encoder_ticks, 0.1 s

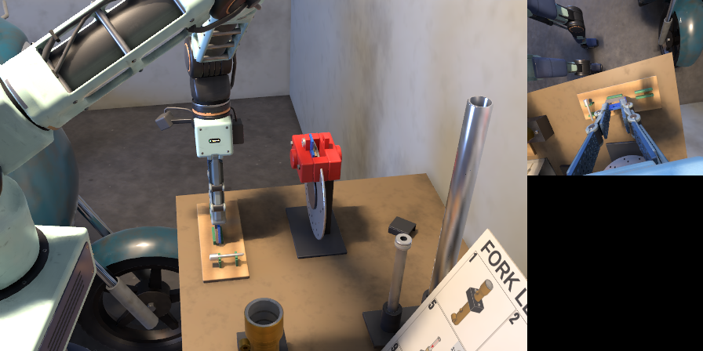R joints -114 -60 -130 110 -63 56 98, 386 -221 69, -18 -3 -98, 96 21 -18, 23. Torso joints 401. Base. Camera -498 -381 810, 80 7 -60, 8 -100 -1
752,1370,564,3297,1326,2686,3168,23,401,0,0,2048

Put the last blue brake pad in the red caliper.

690,1328,573,3212,1346,2803,3168,0,400,0,0,2048
